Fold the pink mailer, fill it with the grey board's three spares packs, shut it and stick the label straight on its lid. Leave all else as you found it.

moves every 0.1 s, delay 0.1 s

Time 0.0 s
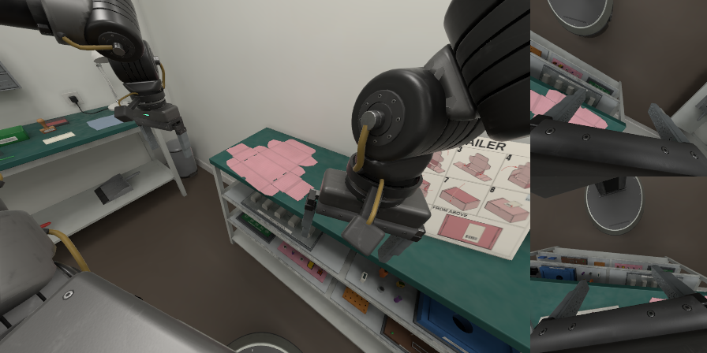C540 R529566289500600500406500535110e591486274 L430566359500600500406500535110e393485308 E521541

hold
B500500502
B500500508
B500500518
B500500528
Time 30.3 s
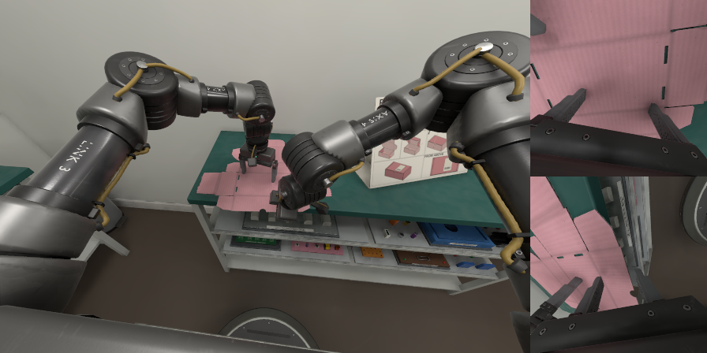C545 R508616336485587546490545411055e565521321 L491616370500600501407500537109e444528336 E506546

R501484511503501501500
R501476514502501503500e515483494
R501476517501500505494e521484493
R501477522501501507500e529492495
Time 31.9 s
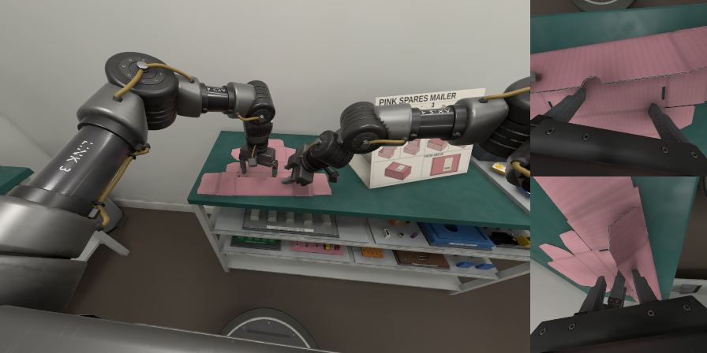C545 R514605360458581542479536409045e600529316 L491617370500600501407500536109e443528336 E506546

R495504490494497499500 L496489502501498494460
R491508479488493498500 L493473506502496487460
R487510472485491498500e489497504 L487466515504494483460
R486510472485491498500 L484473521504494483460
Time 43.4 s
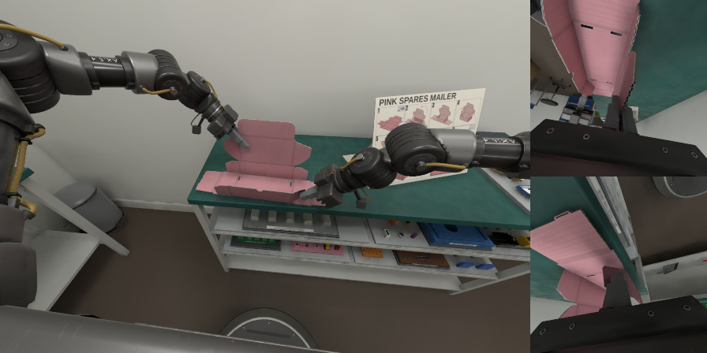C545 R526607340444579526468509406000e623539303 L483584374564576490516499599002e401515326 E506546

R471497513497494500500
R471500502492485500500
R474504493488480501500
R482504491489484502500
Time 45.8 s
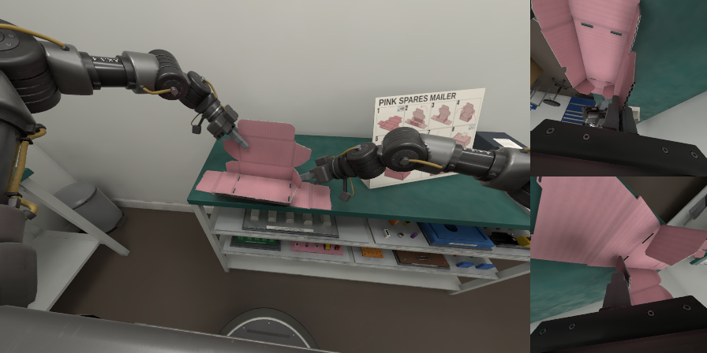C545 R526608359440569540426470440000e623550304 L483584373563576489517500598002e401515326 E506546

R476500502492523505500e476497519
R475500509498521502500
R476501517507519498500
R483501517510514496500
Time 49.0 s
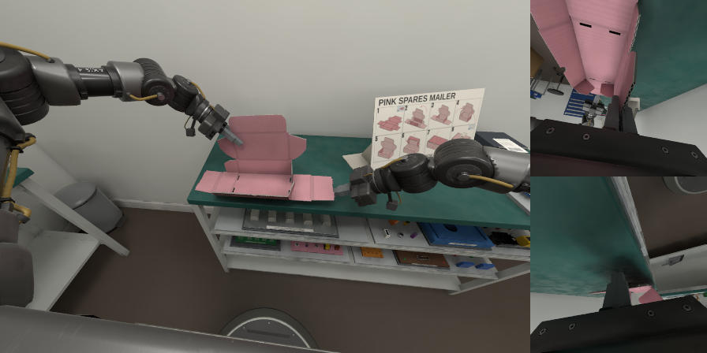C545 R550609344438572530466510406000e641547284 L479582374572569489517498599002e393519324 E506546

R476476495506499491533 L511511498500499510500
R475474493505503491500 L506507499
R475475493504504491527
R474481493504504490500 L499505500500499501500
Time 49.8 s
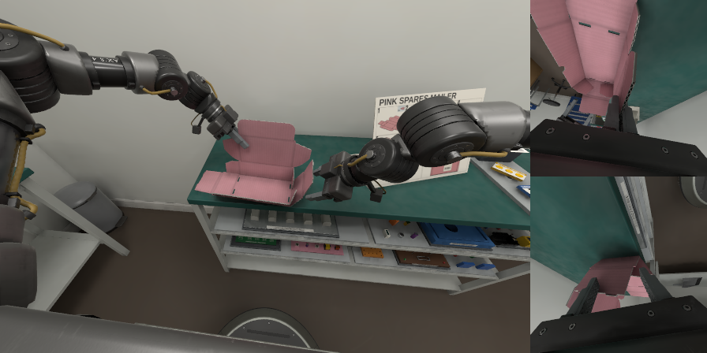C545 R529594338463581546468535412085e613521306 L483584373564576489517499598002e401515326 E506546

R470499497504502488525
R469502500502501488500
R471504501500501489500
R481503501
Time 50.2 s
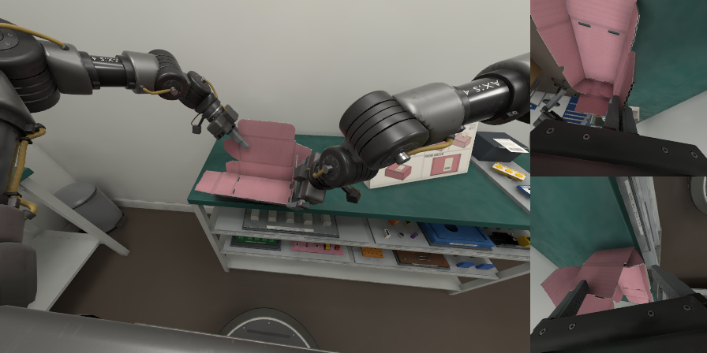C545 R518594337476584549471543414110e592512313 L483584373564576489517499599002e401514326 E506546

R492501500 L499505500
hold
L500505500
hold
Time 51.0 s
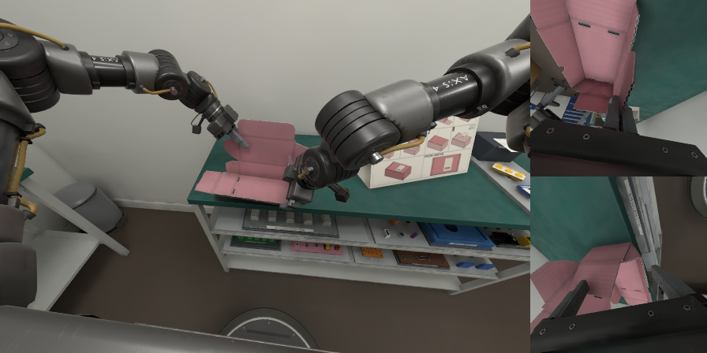C545 R514594337479585549472543414110e582510314 L483584373563577489517499599002e401514326 E506546

hold
hold
R489506504500501495500 L499505497
R480512508500502490493e450496506 L499505495
R477516511503502489500e440493503 L499505494
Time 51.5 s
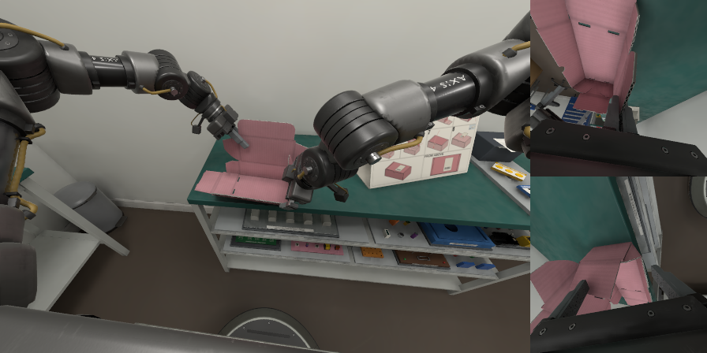C545 R513595338481585549472544414110e579510315 L482584373563577490517499599002e400515326 E506546

R485516512506502491476e448491498 L499505494
R494510511505501494500
R499502510502501497481 L499505497
R501497511
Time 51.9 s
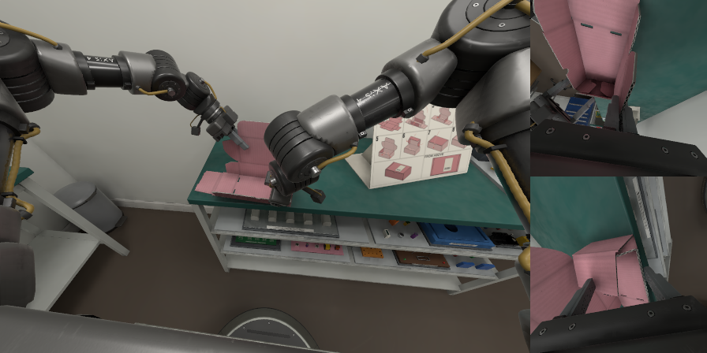C545 R507600343494584555476552418079e559507315 L483584372564577491517498599002e399514325 E506546

R502496509
R502497506
hold
hold
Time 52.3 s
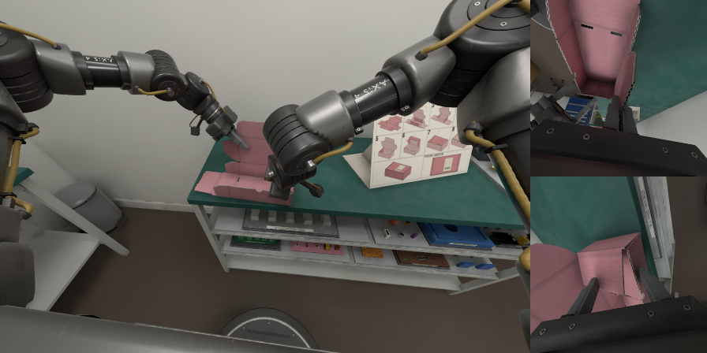C545 R507599345495584555476552418071e560507315 L482584371564577491516498599002e399514325 E506546

hold
R499512502493499497497
R498523502486498494494
R501528501483498491500
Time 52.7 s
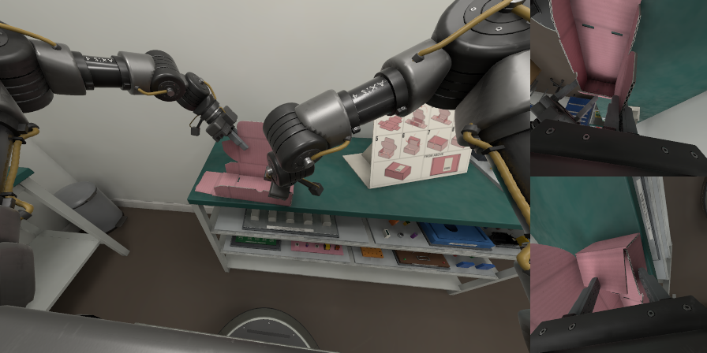C545 R507602346496587550478548415065e560508316 L482584371564577491516498599002e399514325 E506546

R506525498484497490514
R509519494488491491500
R509512492492485492518
R510506493496482493500
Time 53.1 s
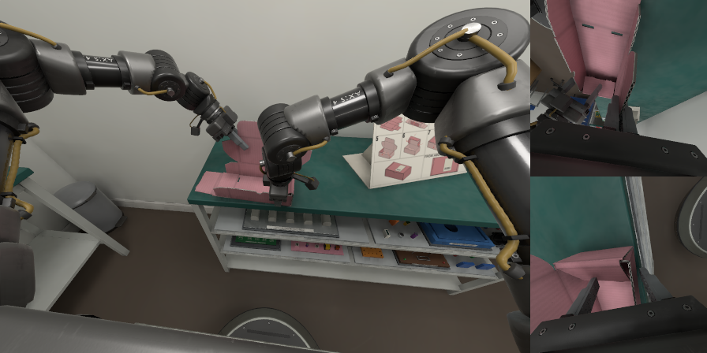C545 R509610344505595532492533406079e558514318 L483584371564577490516499599002e399514325 E506546

R510503496498482494500e505495498
R509502498499482494500
R509501499499481494500
R509501500499481493500
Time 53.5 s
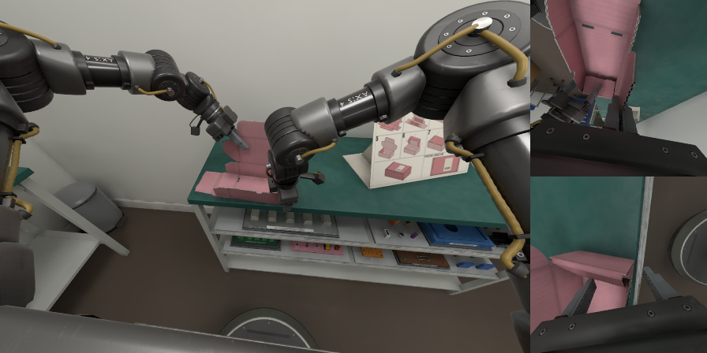C545 R513611342505595531520530407083e560513318 L482584371563577490516499599002e399514325 E506546

R509501501499481493500
R508501502500482493500
R507500503500482493497
R507500504500482493497
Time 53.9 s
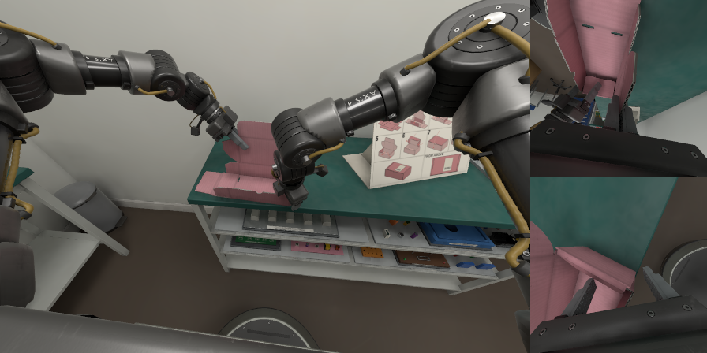C545 R516611343506594533550526418083e562512317 L483584371563577490516499599002e399514325 E506546

R507500505501482493494
R507500505501482493500e500495498
R506500506501482493494e498494497
R504499507501483492500e497495498
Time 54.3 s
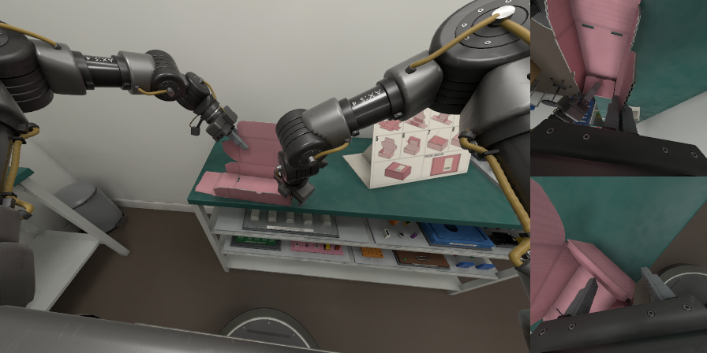C545 R519611344506593535570521432071e563511317 L482584371563577490516499599002e399514325 E506546

R502499507501482492493e496499499
R501499507501482492500e496496498
R501499507501482492493e496497498
R500499508501482492500e495496498
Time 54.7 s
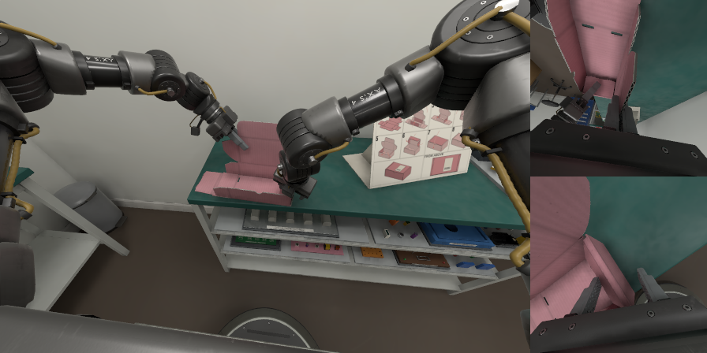C545 R519611347507592538587514453058e562509316 L483584371563577490517499599002e399514325 E506546

R501499508500483492493e496498499
R501499507500483492500
R501499507501483492500
R501500505501489495500
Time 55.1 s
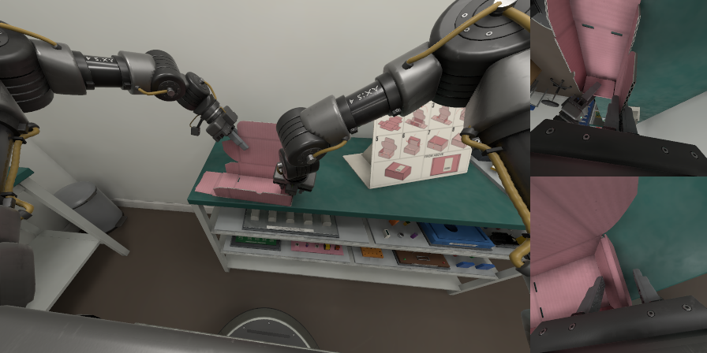C545 R520610350507591541598502480050e561507315 L483584371563577490516499599002e399514325 E506546

hold
hold
R500500501500500499460
R500500501500500499460
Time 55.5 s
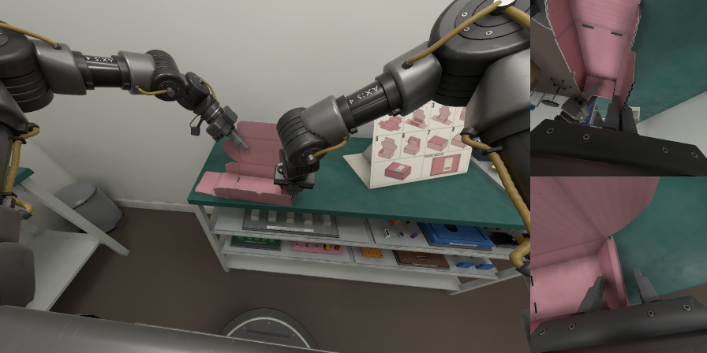C545 R520610350507591542599500483050e561507315 L483584371563577490516499599002e399514325 E506546

R501500501500500500460
R501500501500501500460
R501500500500501500468
hold
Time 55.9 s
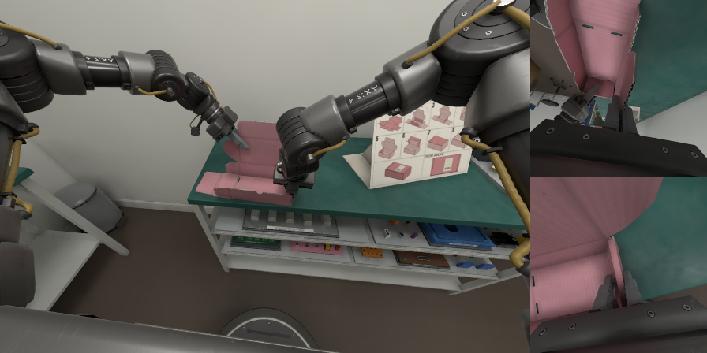C545 R519610350507591542599500483017e561507315 L483584371564577490516499599002e399514325 E506546

hold
hold
hold
hold
R500500501
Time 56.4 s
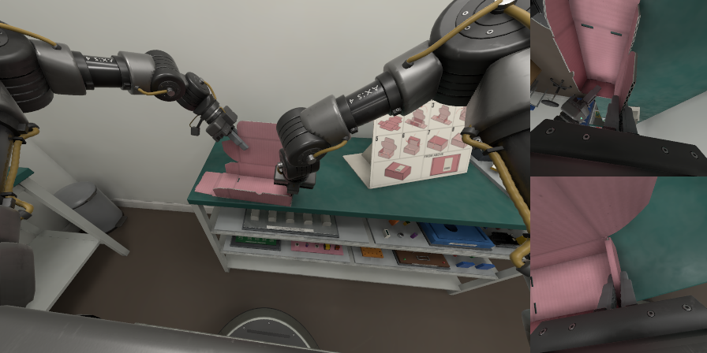C545 R520610350507590542599500483008e561507315 L482584371563577491516499599002e399514325 E506546

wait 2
R500504501
R500508501
R500512501
R500516501
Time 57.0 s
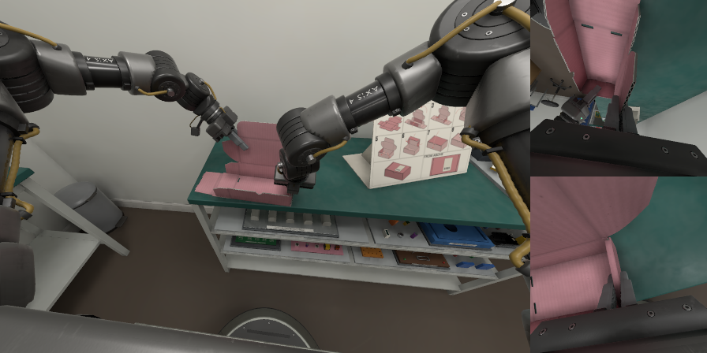C545 R520610351507590542599500483008e561507316 L482584372563577491516498599002e399514325 E506546

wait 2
R500517501
hold
R500515501 L500506501498500500528
R500509501
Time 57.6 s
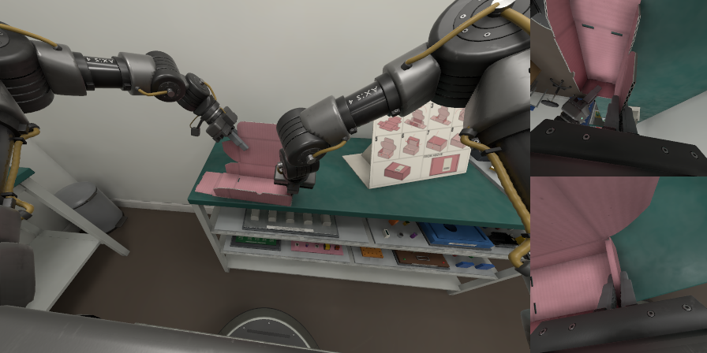C545 R520610351507590542599500483008e561508316 L482584372564577491516498599002e399514326 E506546

R500503501
R500502501
L498496501
L486482502
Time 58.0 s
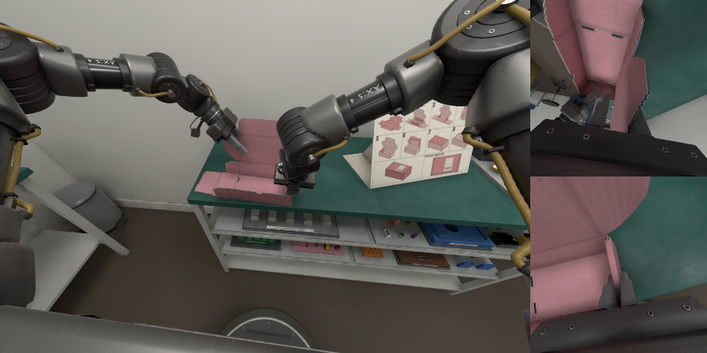C545 R520609350507590542599500483008e561507315 L482585371563577490516500599030e399515325 E506546

L473467503
L466460497
L467465487500500500470
L474488474500500501500
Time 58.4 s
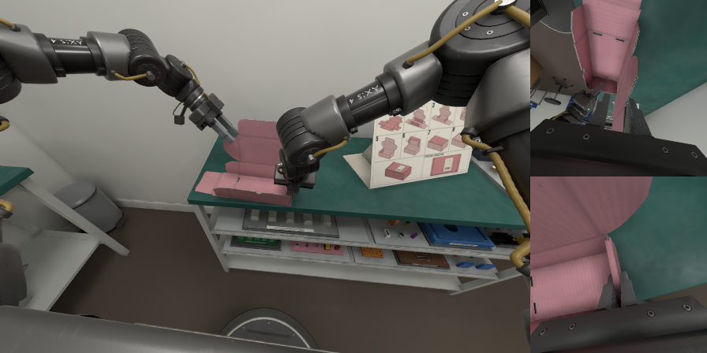C545 R520610350507590542599500483008e561507315 L472573370564576490516500599030e394510320 E506546

L482513464501500501500
L488530459501500501500e464519485
L489534458502499501500e465525486
L488535458502499502500
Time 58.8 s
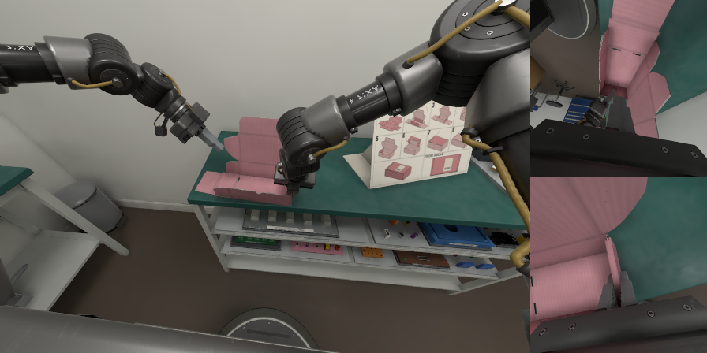C545 R520609350507590542599500483008e561507315 L465578356563577492516498599000e380510312 E506546

L488535460502499502500
L489540465
L491545473501499501500e482531496
L494548485501499501500
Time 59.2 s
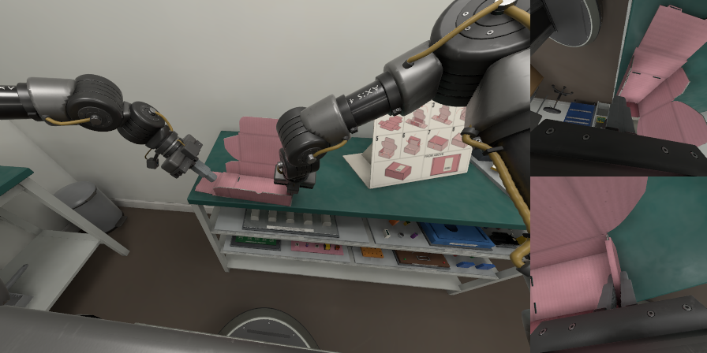C545 R520609350507590542598500483008e561507315 L460593340561579495514496599000e369519306 E506546

L497545496501499501500
L500531512501498501500
L504514526501496500500
L508502532502492499500
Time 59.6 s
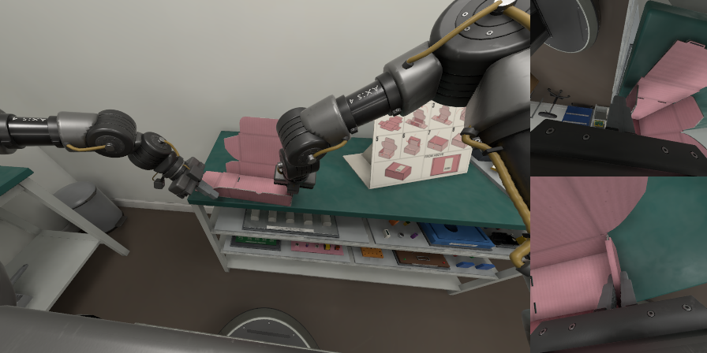C545 R520610350507590542598500483008e561507315 L459609342561579498511494599000e368531310 E506546

L513499530503489499500
L520499523503488499500
L527499517503490499500e518498515
L529499506499501500500
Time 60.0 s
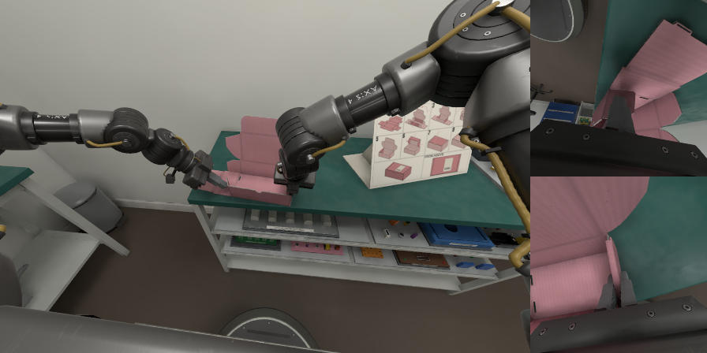C545 R520610350508590542598500481008e561507315 L467609352561578510496491599000e374532315 E506546

L527499497494513502500
L522500489490519502500
L518501484488519502500
L510501487491513501500
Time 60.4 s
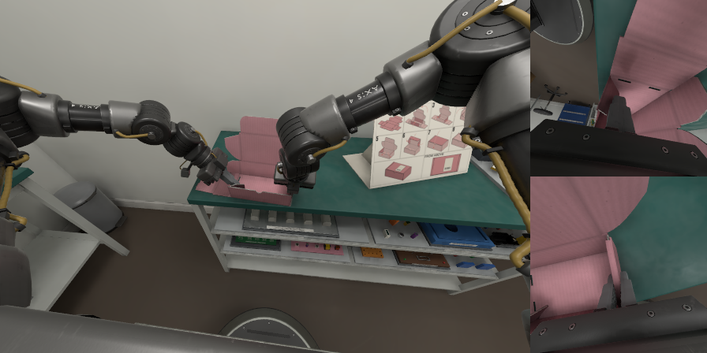C545 R520609350508590542598500482008e561507315 L475608350560580491514500599000e383529321 E506546

L503500496497504501500
L493500507505493499500
L483499516510484498500
L469498521508481496500e464506477
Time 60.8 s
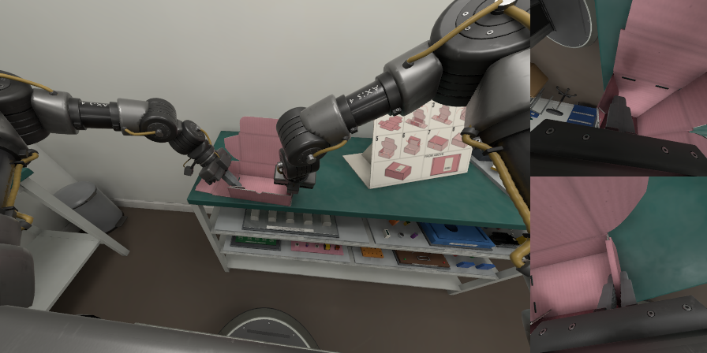C545 R520609350507590542599500483008e561507315 L475609350559580490515501599000e386529323 E506546

L460497525503482495500e462507474
L459497531498487493500e472510480
L464499538496493493500
L475501545495495492500
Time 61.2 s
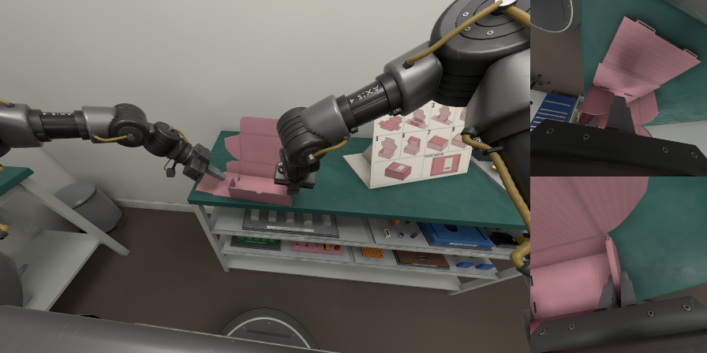C545 R520610350507590542598500483008e561507315 L460607361566575506493498600000e373533314 E506546

L490503547494496492500
L509504542495496493500
L524504532497497495500
L528503510498497498500
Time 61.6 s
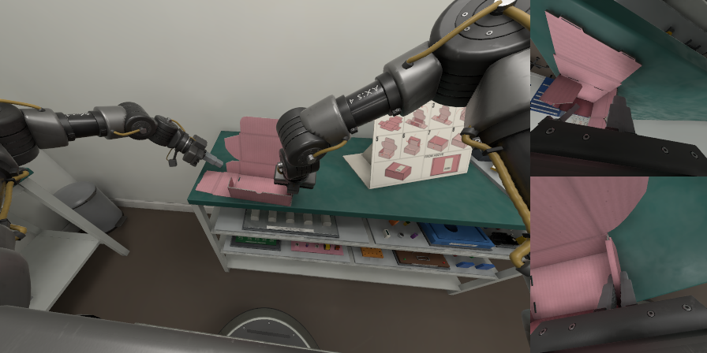C545 R520610350508590542598500482008e561507315 L458608378573568504488507599000e377538318 E506546

L522501489497495499500
L511499476494488500500e484500489
L502499472490482500500e479499484
L503499474488479499500e481500485
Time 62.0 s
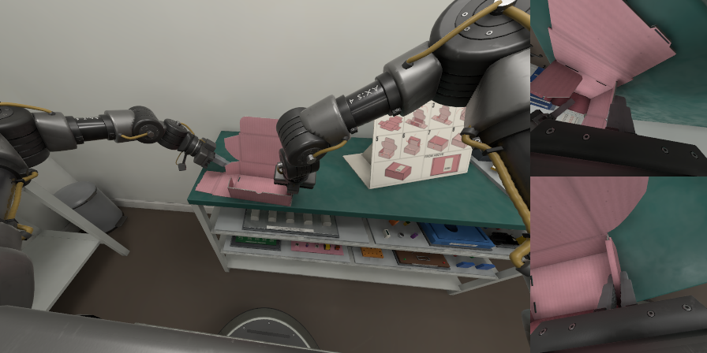C545 R520610350507590542599500483008e561507315 L465609374573568509476513596000e378541320 E506546

L508499477487479499500
L512500482487478499500
L515500486487478498500
L520500491490478498500
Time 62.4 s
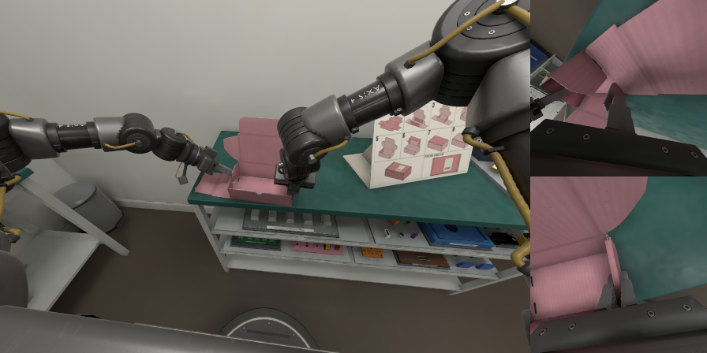C545 R520609350507590542599500484008e562507315 L468609366570569519448530580000e372541316 E506546

L525500497494478498500
L528501505503480499500
L525501510510484500500
L516500508509490501500e514500510
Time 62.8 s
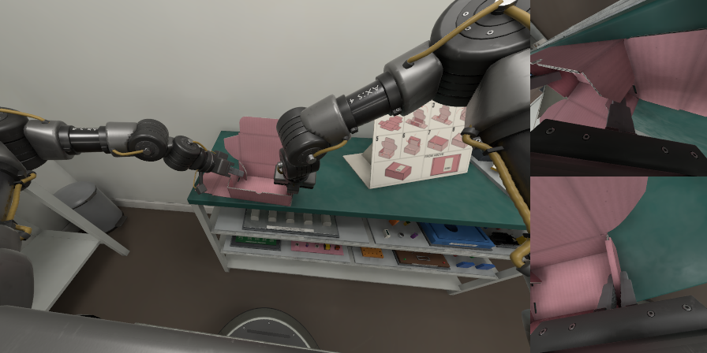C545 R520609350507590542598500483008e561507315 L478609366563568537428534561000e377542319 E506546

L504500503503497500500
L490499497495506500500
L476500492489513500500
L464498493494519501500
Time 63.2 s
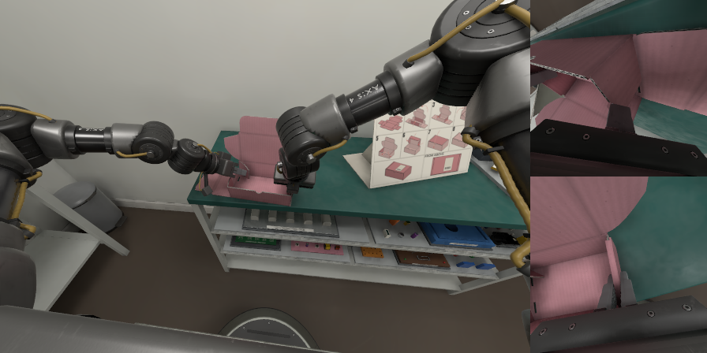C545 R520609350507590542598500482008e561507315 L478608366563568537428533561000e379542321 E506546

L456497497502522502500
L455497499508522503500e473495476
L458498499511521503500e479494479
L460498499513520504500
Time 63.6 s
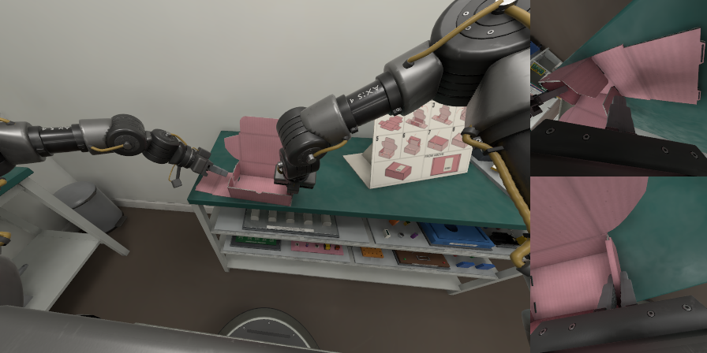C545 R520610350507590542598500482008e561507315 L459607364569569520450526583000e366541310 E506546

L460500498513520504500
L462502497513520504500
L462506496513520504500
L463508495513520504500
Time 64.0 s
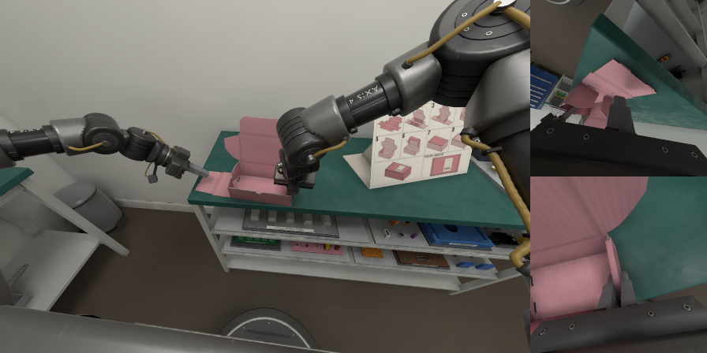C545 R520610350507590542598500482008e561507315 L443608363570570513475507597000e360540302 E506546

L464509495512519504500
L478506497508512503500
L492502499
hold
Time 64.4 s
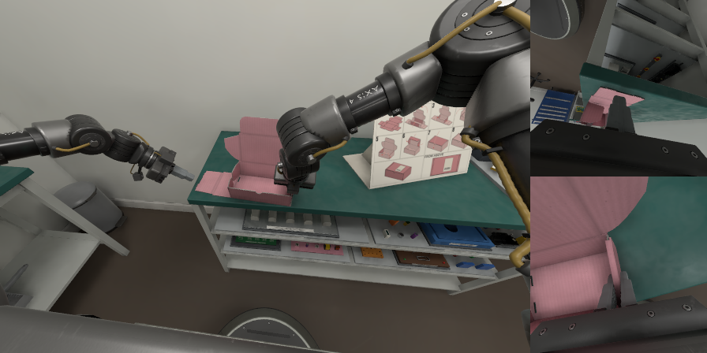C545 R520610350507590542598500483008e561507315 L433611361569571509493494600000e358540299 E506546

hold
hold
hold
L501500501
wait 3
R501501500500500504500
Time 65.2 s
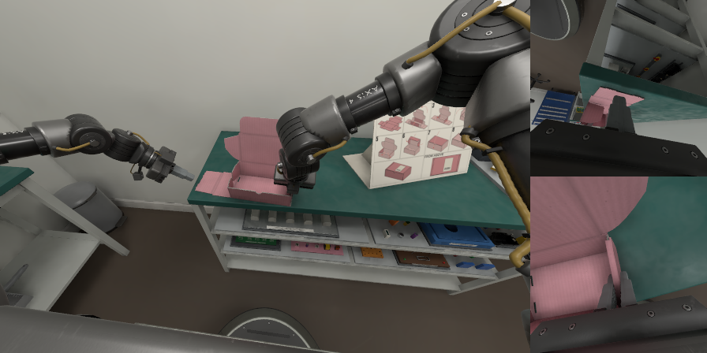C545 R520610350507590542598500483008e561507315 L433611361569572509493494600000e358540299 E506546

R502501500501500509500 L501500500
R503501500502500512500 L507500499e502497502
R504501499502499512500 L513501498e503497504
R502501500501500507500 L516502497
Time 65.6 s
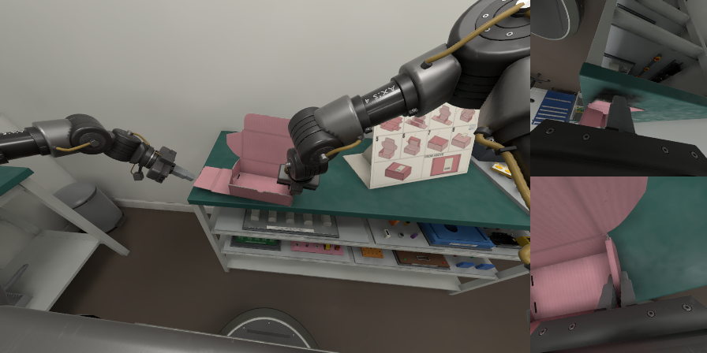C545 R521610350498590544598510483008e569508316 L434610361569571509493494600000e358540300 E506546

R501501500 L515501497501501500500
R498501500499500495500 L514495495504505501500
R497502501498500491500 L513489493508509503514
R497503501498500489500e465494499 L515482490509507505500
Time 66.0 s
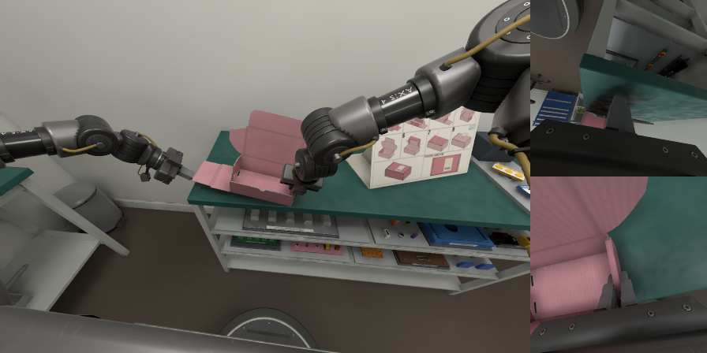C545 R521610350497590544598512483008e569508315 L441609359569572509497491600000e360538302 E506546

R497504501498500490500 L517479488508502506528
R498504500498500493500 L519477487506499506500
R499504500499500497500 L519477488506497506521
L521479487506496507500e508479503
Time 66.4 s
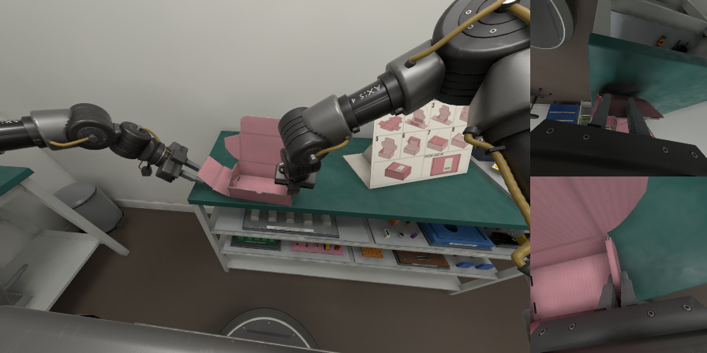C545 R520610351507590542599500483008e561507315 L447602355564576514502481598028e360534301 E506546

L523482486507496508519
L525487486508497509500
L526491486508497510516
L529493487508497511500
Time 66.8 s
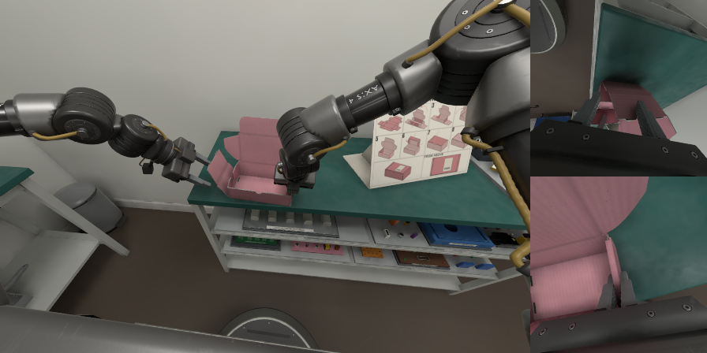C545 R520610351507590542599500483008e561507315 L456595350554580525499471596061e365525304 E506546

L530495489507497511510
L532498492506498511500e555465527
L530501494504499510500e557468524
L519501497502500507500
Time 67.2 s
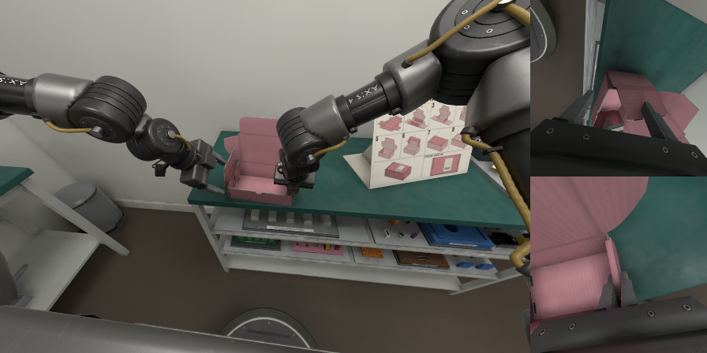C545 R520609350507590542599500483008e560507315 L469593345539585536501460592085e388509317 E506546

L507501499
hold
R500504500 L500501500
hold
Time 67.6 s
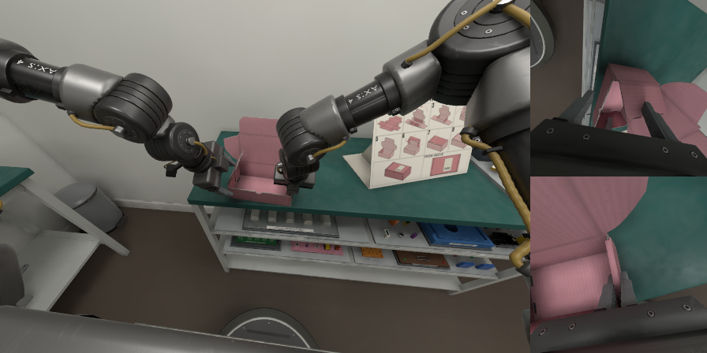C545 R520610350508590542599500483008e561507315 L472593344535586537502459591085e393508318 E506546

hold
hold
L512507505499501506500
L523515509499501512500
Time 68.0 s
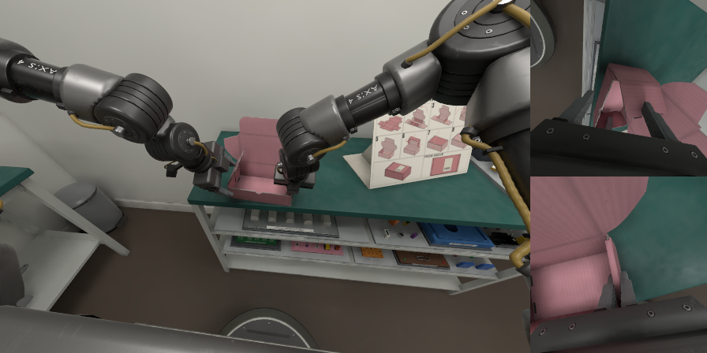C545 R520610350507590542599500483008e560507315 L473593344535586537502459591085e393508318 E506546

L527523509499501513500
L521528507499501511492
L507532506498501513500
L497532505497502515497e542508511
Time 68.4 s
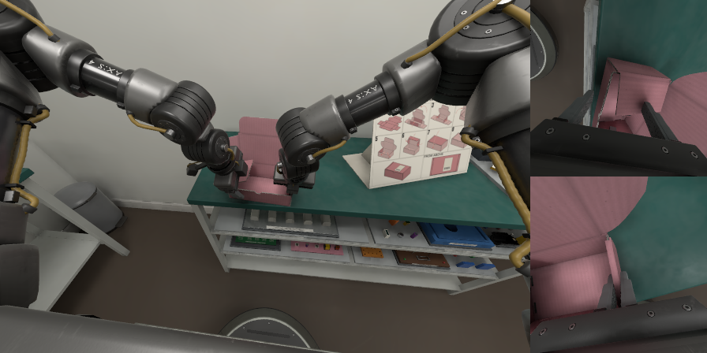C545 R519610350507590542599500483008e560507315 L481601347521591536510462592082e413507326 E506546

L492525503497506514500
L490516502498512511503
L488509501499517509500
L489504501500519508503
